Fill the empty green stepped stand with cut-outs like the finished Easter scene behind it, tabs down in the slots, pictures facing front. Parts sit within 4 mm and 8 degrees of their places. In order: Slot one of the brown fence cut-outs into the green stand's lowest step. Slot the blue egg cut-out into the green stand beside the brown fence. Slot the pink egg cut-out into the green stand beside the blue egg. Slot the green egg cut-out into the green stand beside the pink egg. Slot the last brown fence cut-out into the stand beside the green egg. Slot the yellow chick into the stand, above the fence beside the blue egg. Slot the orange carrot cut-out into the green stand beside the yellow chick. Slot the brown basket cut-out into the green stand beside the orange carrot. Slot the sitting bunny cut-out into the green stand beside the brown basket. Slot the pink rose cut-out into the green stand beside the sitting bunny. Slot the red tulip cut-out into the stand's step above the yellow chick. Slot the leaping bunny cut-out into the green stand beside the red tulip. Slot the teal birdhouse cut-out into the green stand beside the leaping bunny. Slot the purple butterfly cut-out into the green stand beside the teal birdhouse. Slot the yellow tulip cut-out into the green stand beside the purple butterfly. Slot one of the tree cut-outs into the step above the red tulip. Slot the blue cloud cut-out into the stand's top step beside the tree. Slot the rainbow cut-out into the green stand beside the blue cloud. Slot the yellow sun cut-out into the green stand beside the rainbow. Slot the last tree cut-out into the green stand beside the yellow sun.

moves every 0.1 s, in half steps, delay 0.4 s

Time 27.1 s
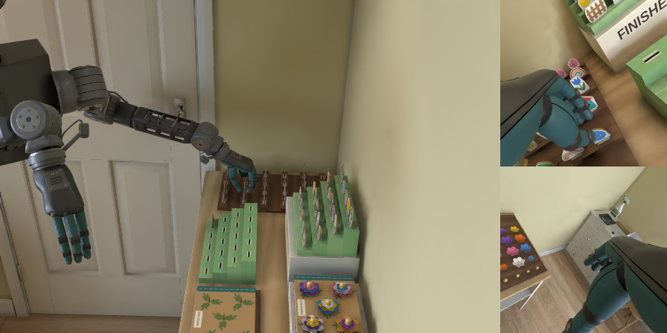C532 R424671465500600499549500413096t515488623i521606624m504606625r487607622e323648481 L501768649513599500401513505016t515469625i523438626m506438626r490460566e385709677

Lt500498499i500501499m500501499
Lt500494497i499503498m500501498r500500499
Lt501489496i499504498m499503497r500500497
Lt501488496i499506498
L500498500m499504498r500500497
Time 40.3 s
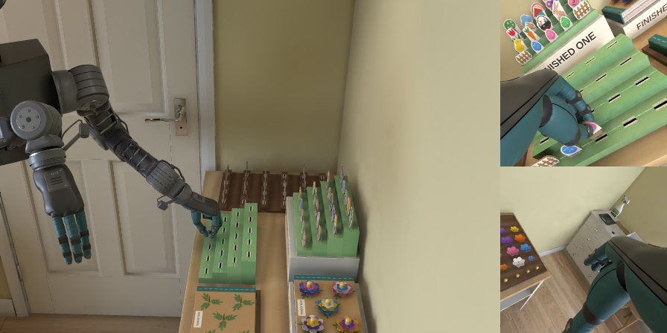C532 R424671465500600499549500413096t515488623i521606624m504606625r487607622e323648481 L476768590513599500401513500000t515460624i524446625m507447625r490458556e390723664

hold
L502500500500504498500
L502502500500514498500
L502504502500516500500
L502504502
L500504500
L500506498
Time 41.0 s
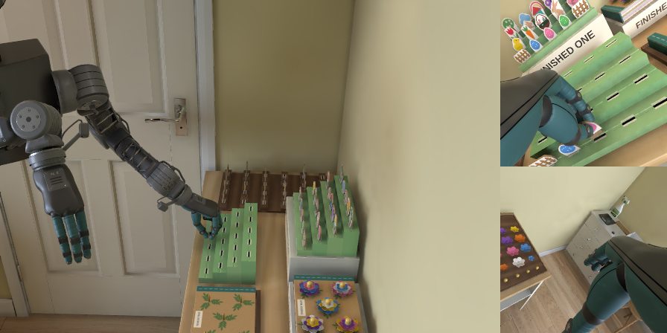C532 R424671465500600499549500413096t515488623i521606624m504606625r487607622e323648481 L476769590513599500401513501000t515460624i524446625m507447625r490458556e390723665

L500510500
L500512500
L498512500
L500512500
L500512500
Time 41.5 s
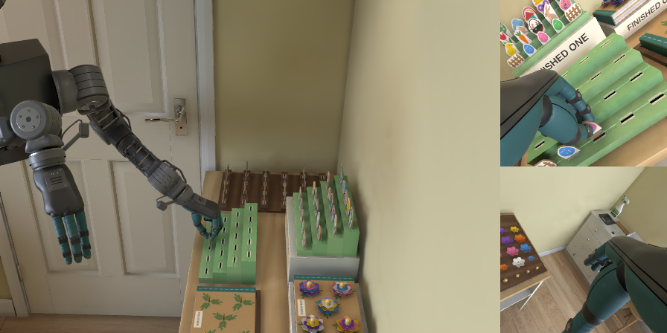C532 R424671465500600499549500413096t515488623i521606624m504606625r487607622e323648481 L476770590513599499401513508000t515460624i524446625m507447625r490458556e391720668

L500508500
hold
hold
Lt501489496i499503499r500499500
hold
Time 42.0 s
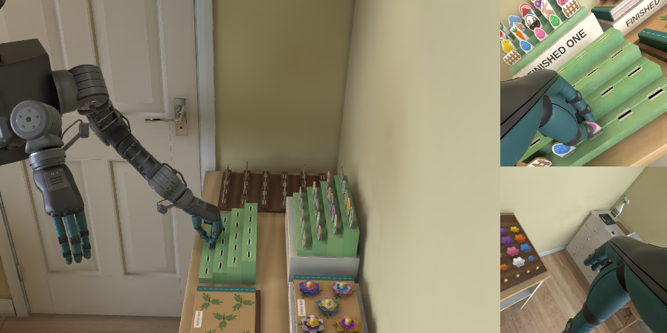C532 R424671465500600499549500413096t515488623i521606624m504606625r487607622e323648481 L476773590513599499401513508000t515460624i524446625m507447625r490458556e390721667

Lt501490496
Lt500495499i500502500m499503499
Lt500501500i500500499m500499500r500501500
Lt500503500i500498500m500498500
hold
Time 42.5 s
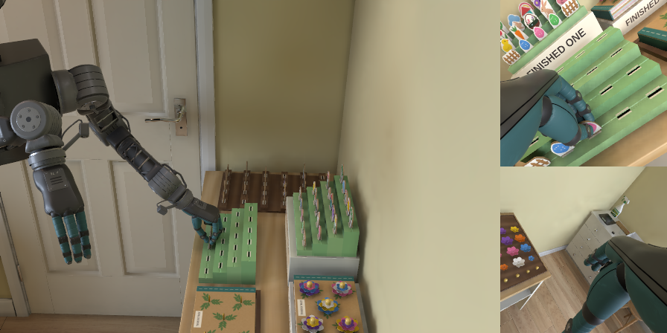C532 R424671465500600499549500413096t515488623i521606624m504606625r487607622e323648481 L476774590513599499401513508000t515460624i524446625m507447625r490457556e390721667

Lm500499500
Lm500497500r500500501
Lr500501505
L498500500i500499500r500502506
L498496500t500501501m499499500r500502507
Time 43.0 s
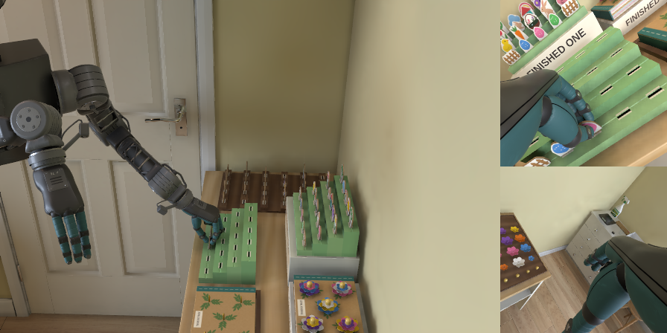C532 R424671465500600499549500413096t515488623i521606624m504606625r487607622e323648481 L476773590513599499401513508003t515463624i524444625m507445625r490458556e390721667

L498490500t500502501i500498500m499498500r500501505
L500478502t500505500i500495500m500495500r500500504
L500466502t500504500m500496500e508490512
L504460517m500497500
L513464542r500500501
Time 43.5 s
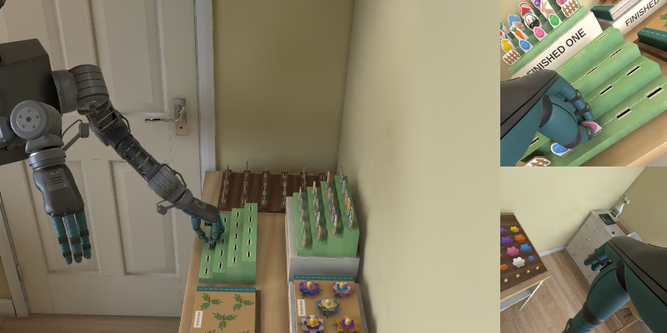C532 R424671465500600499549500413096t515488623i521606624m504606625r487607622e323648481 L476773590513599499401513508006t515463624i524443625m507442625r490460562e390721667

L521472570
L529482592e460462530
L533488608e457460529
L534494614500498500500e468448534
L535496617e474454527
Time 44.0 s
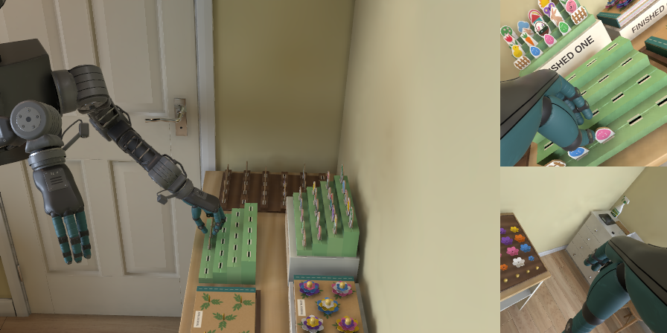C532 R424671465500600499549500413096t515488623i521606624m504606625r487607622e323648481 L477765594513599499401513508015t515468624i524438625m506438625r490460566e391717671

L536496615500498498500e473462519
L534498614e477474511
L534498614500498498500e479490502
L536498615500496500500e481506494
L534498612e490516490
